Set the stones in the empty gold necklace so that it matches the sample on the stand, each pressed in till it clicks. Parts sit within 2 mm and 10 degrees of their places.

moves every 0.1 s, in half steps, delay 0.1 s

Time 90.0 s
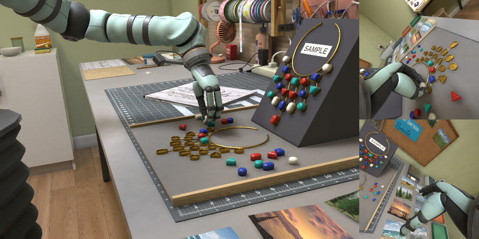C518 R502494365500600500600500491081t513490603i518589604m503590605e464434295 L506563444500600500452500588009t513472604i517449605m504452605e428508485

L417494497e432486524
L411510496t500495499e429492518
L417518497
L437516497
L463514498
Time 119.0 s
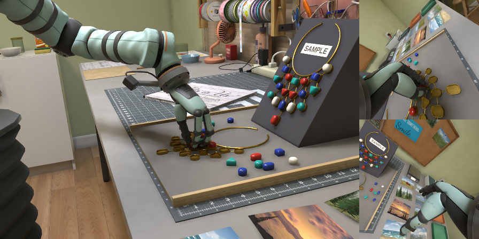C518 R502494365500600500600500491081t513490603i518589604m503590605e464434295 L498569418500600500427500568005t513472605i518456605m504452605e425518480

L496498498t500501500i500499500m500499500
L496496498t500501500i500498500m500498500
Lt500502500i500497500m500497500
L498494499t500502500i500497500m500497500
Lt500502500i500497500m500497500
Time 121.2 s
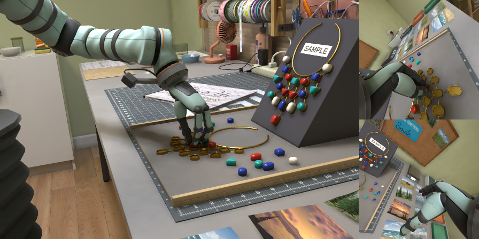C518 R502494365500600500600500491081t513490603i518589604m503590605e464434295 L498567419500600500424500565002t513470604i518455606m503454605e424518480

Lt501493498i499504498m500501499
L496500498i499504498
L496506498i499505498m500502499
L498512499
L498518499
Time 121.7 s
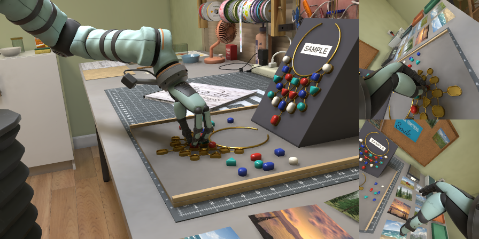C518 R502494365500600500600500491081t513490603i518589604m503590605e464434295 L498568419501600500424500565001t513468604i517456605m503455605e424518480

L497524501499500502500
L497524501
L497520501
L497508501
L497498501
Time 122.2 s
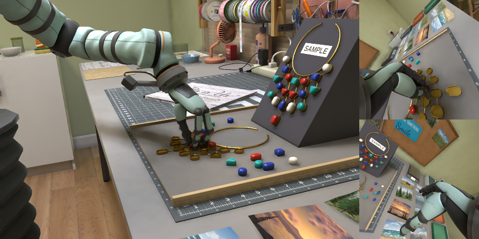C518 R501494365500600500600500491081t513490603i518589604m503590605e464435295 L498568419501600500424501565002t512470604i517456605m503455604e424519480

L497496501
hold
hold
hold
L498498499t500496499i500504499
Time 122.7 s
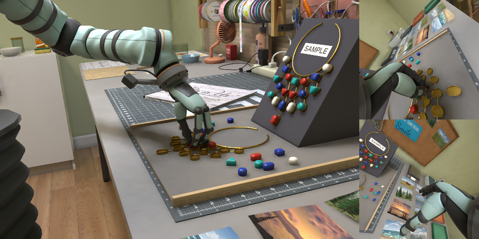C518 R502494365500600500600500491081t513490603i518589604m503590605e464434295 L498568419500600500424500565001t513468604i517455605m503454605e424518480

L498496499t500499500i500501500m500501500
Lt500501500i500499500m500499500
L498494499t500502500m500498500
L498484499t500502500i500498500m500497500
L501474498501498498500t500503500i500497500m500497500
L517468498500488500500t500507500i500491500m500493500
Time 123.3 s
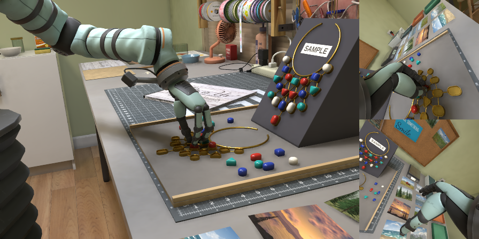C518 R502494365500600500600500491081t513490603i518589604m503590605e464434295 L498567419500600500424500565004t512470604i518454605m503453605e424517481

L537470500500480500500i500491500m500493500
L543482501500474500500
L541496500500474500500
L525500500501484498500
L505500498
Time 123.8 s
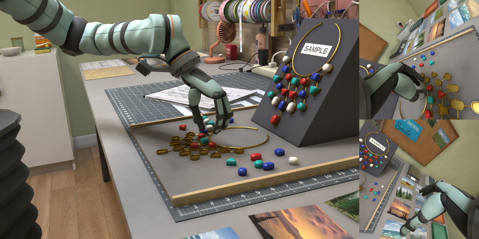C518 R502494365500600500600500491081t513490603i518589604m503590605e464434295 L507562419500600500413500549019t512477604i518445606m503445605e430518478

hold
hold
hold
hold
L491504495
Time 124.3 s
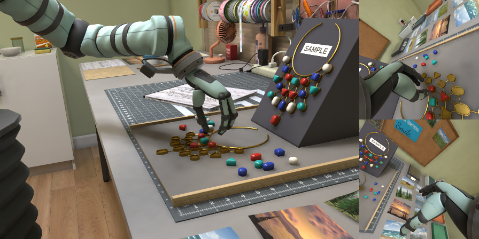C518 R502494365500600500600500491081t513490603i518589604m503590605e464434295 L508562419500600500412500547020t512477604i518444606m503445605e430519477

L485512490e489518491
L489522491
L495526497
L496520498
L498510499
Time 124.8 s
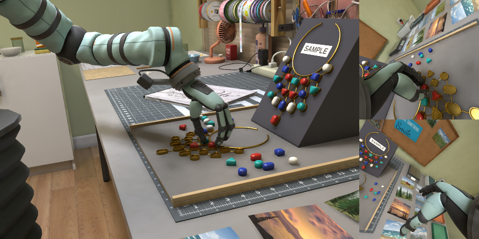C518 R502494365500600500600500491081t513490603i518589604m503590605e464434295 L506568418500600500412500547020t512477604i518444606m503445605e428522475

hold
hold
Lt500498500i500503500m500503500
Lt500496500i500505500m500505500
Lt500496500i500506500
Lt500496500i500506500m500505500
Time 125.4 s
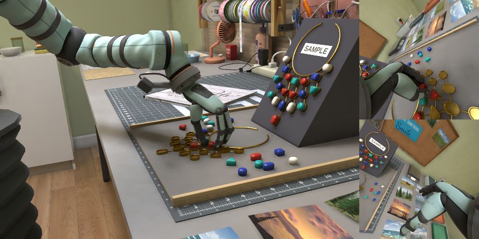C518 R502494365500600500600500491081t513490603i518589604m503590605e464434295 L506569418500600500412500547014t513475604i518448606m503448605e428523475

Lt500496500i500506500m501500500
Li500501500
Lt500498499i500503498m500502499
Lt501497499i500504498m500503499
Lt501496499i500505498m500504499
L498494499
L496492498
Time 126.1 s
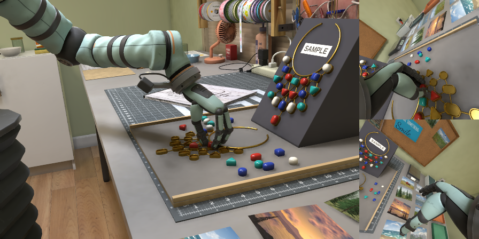C518 R502494365500600500600500491081t513490603i518589604m503590605e464434295 L506569418500600500412500548009t513472604i518452605m503450605e428523475

L496490498
L498490499i499502500
L498490499
hold
L499494497
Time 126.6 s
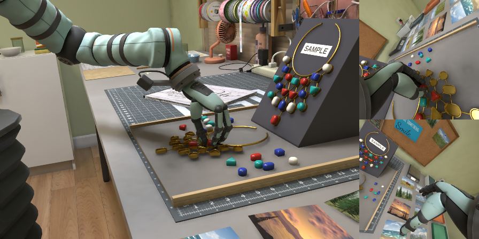C518 R502494365500600500600500491081t513490603i518589604m503590605e464434295 L506568418500600500412500548009t513473605i518453606m503450606e428522475

L499494497
Lt500497499i500503499m500502500
hold
Lt499498501i500503500m500503501
Lt499499501m500499500
Lt499505501i500496501m500495500
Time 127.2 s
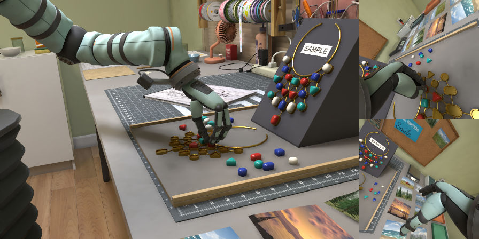C518 R502494365500600500600500491081t513490603i518589604m503590605e464434295 L506567418500600500412500548000t513468603i517456605m504453605e428522475

Lt500510500i500487500m500488499
L498494499t500510500m500490500
Lm500495500
L498492499
L498484499
